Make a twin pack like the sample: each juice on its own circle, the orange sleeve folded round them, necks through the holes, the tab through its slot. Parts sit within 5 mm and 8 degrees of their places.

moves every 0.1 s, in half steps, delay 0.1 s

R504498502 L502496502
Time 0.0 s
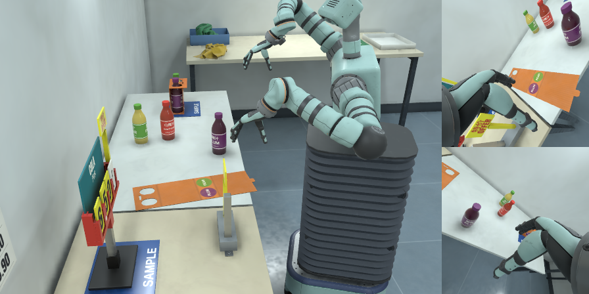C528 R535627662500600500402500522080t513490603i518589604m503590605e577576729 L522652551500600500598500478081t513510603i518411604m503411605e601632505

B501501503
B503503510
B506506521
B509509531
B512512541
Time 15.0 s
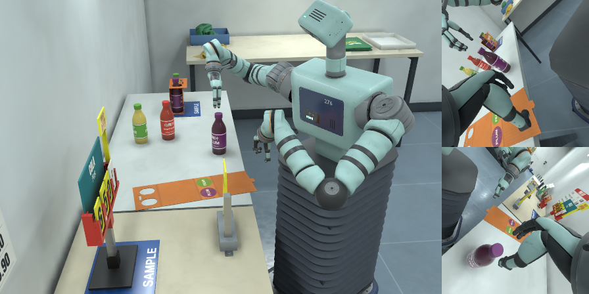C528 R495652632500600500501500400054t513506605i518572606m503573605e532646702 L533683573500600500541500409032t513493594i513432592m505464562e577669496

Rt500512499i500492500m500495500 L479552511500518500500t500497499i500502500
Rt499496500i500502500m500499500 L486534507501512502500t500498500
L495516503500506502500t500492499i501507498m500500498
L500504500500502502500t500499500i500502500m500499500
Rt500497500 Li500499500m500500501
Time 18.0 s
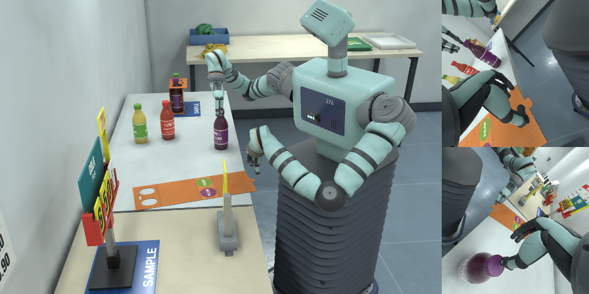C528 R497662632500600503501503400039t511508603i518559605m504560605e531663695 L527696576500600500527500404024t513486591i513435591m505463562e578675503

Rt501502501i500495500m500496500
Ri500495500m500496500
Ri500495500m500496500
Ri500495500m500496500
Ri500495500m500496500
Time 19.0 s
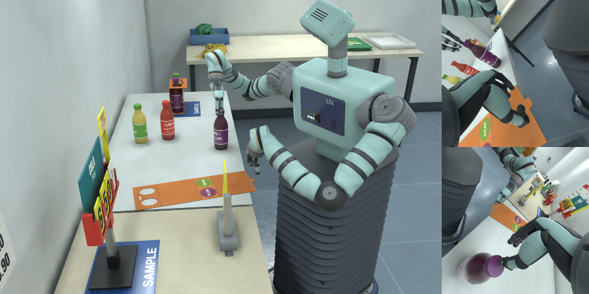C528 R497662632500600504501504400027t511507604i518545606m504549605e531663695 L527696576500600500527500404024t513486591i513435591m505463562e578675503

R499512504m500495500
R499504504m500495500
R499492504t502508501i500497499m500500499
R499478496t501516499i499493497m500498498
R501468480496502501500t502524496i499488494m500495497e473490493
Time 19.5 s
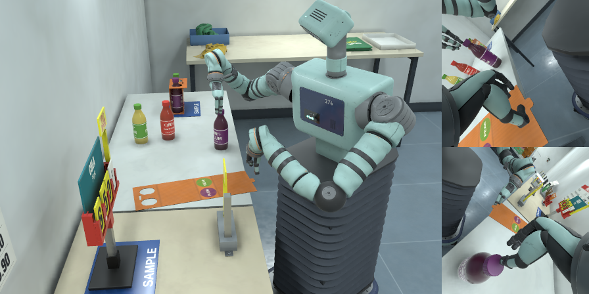C528 R496661632500600502501502400020t513509604i518541605m504543605e531663695 L527696576500600500527500404024t513486591i513435591m505463562e578675503

R499470461498504501500t502526493i498487493m500492497
R496480439498506500500t499500501i501507503m500502502
R493490420498508500500t499500502m500503503
R490498407500510500500t500501502e428488460
R490500399500510500500t500505501e422484450
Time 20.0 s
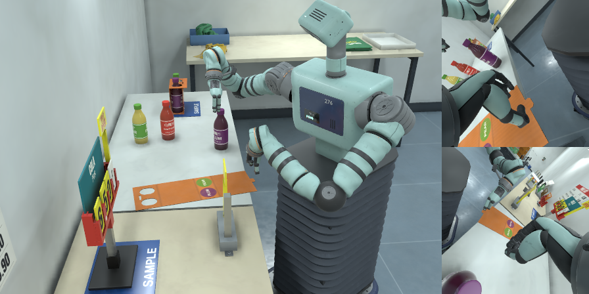C528 R494656616501600501496501400003t512525604i517540605m504542605e514657688 L527696576500600500527500404024t513486591i513435591m505463562e578675503

R490500397498510501500t500506500
R492500397498510501500t500506500
R490500397498510501500t500506500e428476433
R490500397498510501500t500505500e431484421
R491500395498510501500t500505500e437490413
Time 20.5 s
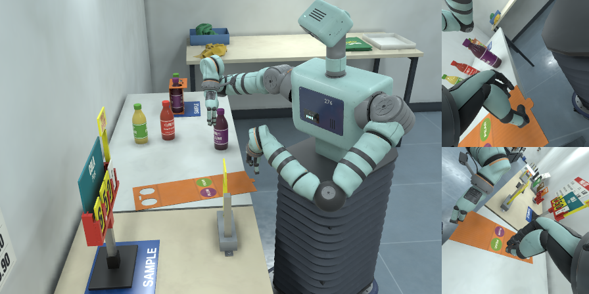C528 R491657589501600501487501401000t513532605i517542606m504542605e494649671 L527696576500600500527500404024t513486591i513435591m505463562e578675503

R490500397498510501500t501509496i500493497m500497498e447498407
R491500403498510501500t502517493i499487495m500494497e457506405
R492500414498510501500t501511495i499491496m500496498e468510412
R495500427498508500500t501503499i499497499m500499500
R497500446498506500500t501500500i498499500m500500501
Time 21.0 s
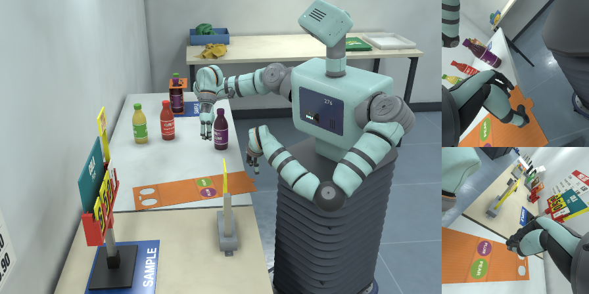C528 R488658565501600501478501402000t512537603i520540605m503540604e484648651 L527696576500600500527500404024t513486591i513435591m505463562e578675503

R500498467t501502499m501500500
R502498484
Rt501503499
R502498499
hold
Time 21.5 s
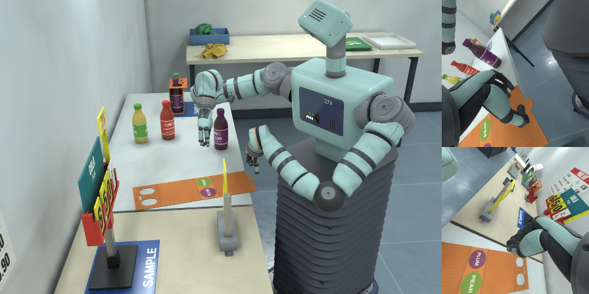C528 R487658556501600501476501403000t512534604i518541605m504541605e482649643 L527696576500600500527500404024t513486591i513435591m505463562e578675503

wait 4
Rt500503499
Ri500499500
hold
R504496499
hold
hold
R506488526
R511480556t500497500i500504501m499506501
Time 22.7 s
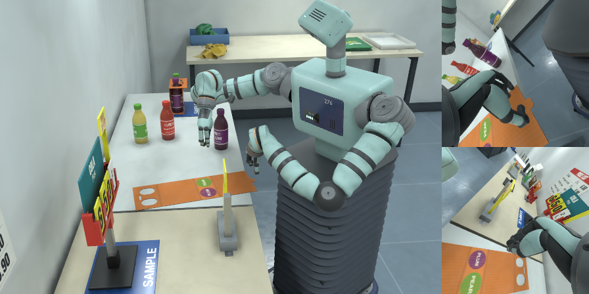C528 R487658556501600500476501403000t512534604i518542605m504541605e482649643 L527696576500600500527500404024t513486591i513435591m505463562e578675503

R513472579t500484501i501517502m499519502e516478576
R515472590t500476501i502525501m499529502e527478591
R516480596t500478500i500523499m500521499e540482596
R515490598t501486499i498515498m500513498e552496597
R515496598e561512589
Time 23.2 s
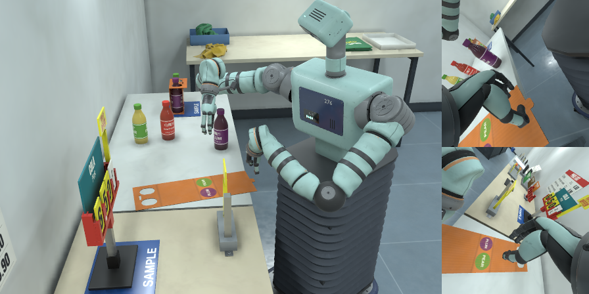C528 R489653577500600499476500403036t512515605i520563607m503565607e488643665 L527696576500600500527500404024t513486591i513435591m505463562e578675503

R515498598t501498500e567526578
R517498599i500501500e572536569
R517498599e574540557
R516498601e578540552
R515496600e579534546
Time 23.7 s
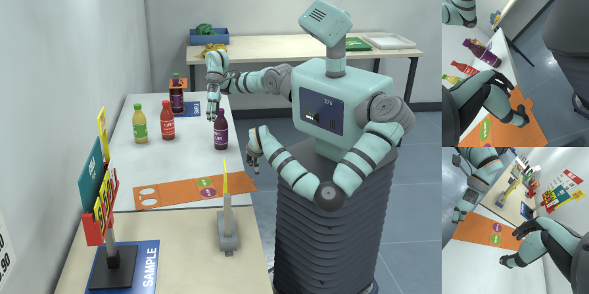C528 R493653604501600499476499403048t513509604i518570605m503570605e507652685 L527696576500600500527500404024t513486591i513435591m505463562e578675503

R515496598e577528539
R515496598
R514498594
R514498586
R512498569
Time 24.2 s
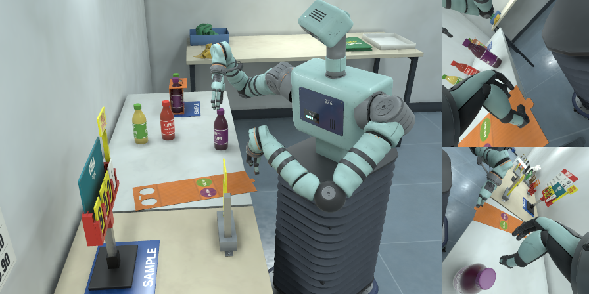C528 R496653631501600499476499403048t513509605i518570605m503570605e529660696 L527696576500600500527500404024t513486591i513435591m505463562e578675503

R509498547e545488519
R504498524e525486514
hold
R502496500
hold
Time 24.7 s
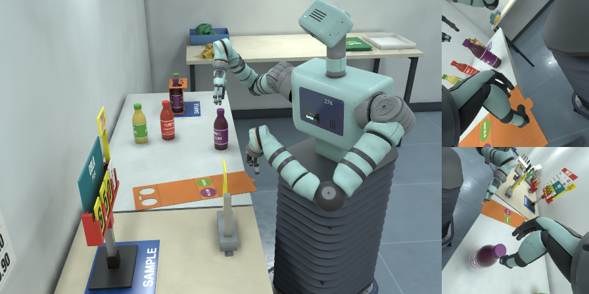C528 R498653642501600500476500403048t513509605i518570605m503570605e539659700 L527696576500600500527500404024t513486591i513435591m505463562e578676503

hold
hold
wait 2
R504522499
R506546499t500503500i500497500m500497500
R504550501t500505500i500495500m500495500
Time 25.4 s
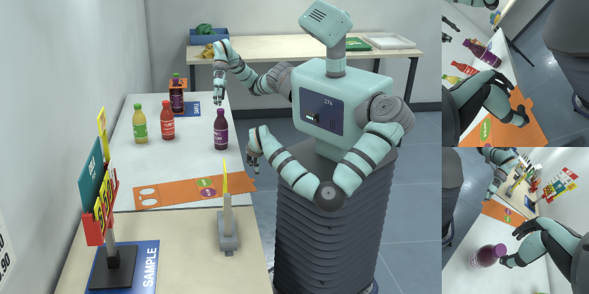C528 R498655642501600500476500403048t513509605i518570605m503570605e541660699 L527696576500600500527500404024t513486591i513435591m505463562e578676503

R504542501t500505500i500495500e520544478
R504524499t500505500i500495500m500495500
Rt500504500i500495500m500495500
Rt500504500i500495500m500495500
R502496500t500504500i500495500m500495500
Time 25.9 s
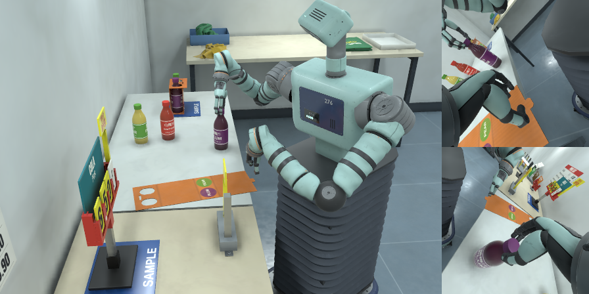C528 R498665642501600500476500403035t513515605i518563605m503563605e545669695 L527696576500600500527500404024t513486591i513435591m505463562e578675503

Rt500504500i500495500m500495500
Rt500504500i500494500m500495500
Rt499505500i500497500m501500500
Rt500508498i500495498m500498499
Rt501518495i499490496m500495498
